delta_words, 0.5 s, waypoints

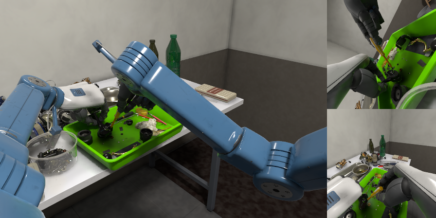R -124 354 736, -47 83 31, 55 0 84, 0, tips 21 52 177, 33 80 178, 8 65 173, -14 61 80, -31 59 72. L -239 441 805, 1 84 54, -81 32 -48, 0, tips 24 -53 176, 25 -80 177, 9 -64 89, -14 -61 79, -31 -59 73. Camera 492, 0 44 90, 100 0 0

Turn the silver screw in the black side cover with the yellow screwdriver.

R left 1 down 4 away 2t505521493i496480492m500499499r499500500l501500500 L down 6 near 1 tipaway 0t504477492i503525489m500500500r499500500l501500500
